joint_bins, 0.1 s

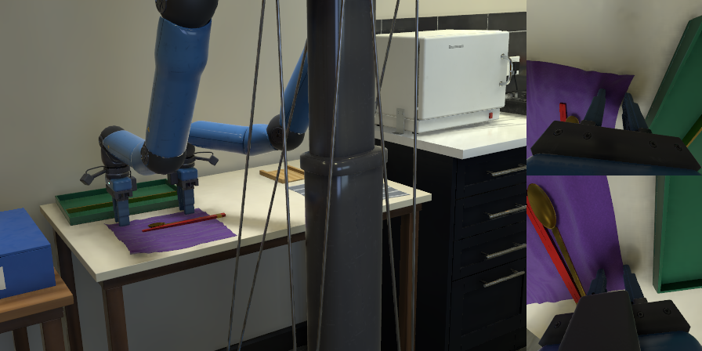R joints -23 19 75 0 -94 -54, 515 -29 17, 0 0 -100, 97 -23 0, 32. L joints -7 21 72 0 -93 -96, 559 154 17, 0 0 -100, 97 -23 0, 32. Torso joints 722. Base. Camera -949 907 568, 74 -62 -26, -65 -76 -4

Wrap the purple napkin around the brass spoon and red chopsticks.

128 128 126 128 129 128 88 128 128 126 128 129 128 86 128 128 128 128
